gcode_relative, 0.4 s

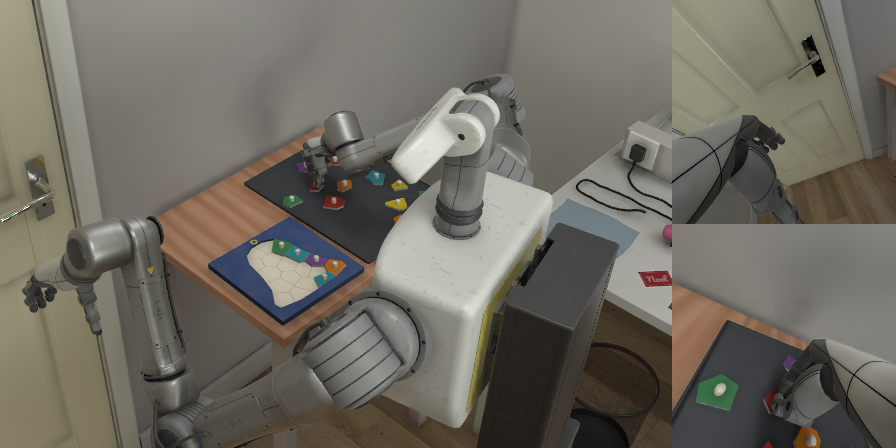R 626 -554 25, 0 0 -100, 82 -57 0, 2, tips 16 37 134, 17 63 135, 7 47 80, -11 44 71. L 635 225 224, 0 0 -100, -100 0 0, 104, tips 9 10 133, 25 -112 135, 6 -113 135, -11 -113 131. Base. Camera -297 971 1341, 38 -68 -63, -86 -51 3

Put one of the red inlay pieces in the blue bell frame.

T1 G91 G1 X-2.7 Y4.4 Z20.0 A0.1 B0.1 C1.0 S0.0
T1 M100 (middle) 0.1 0.1 -2.5
T1 M100 (ring) 0.0 0.0 -2.7
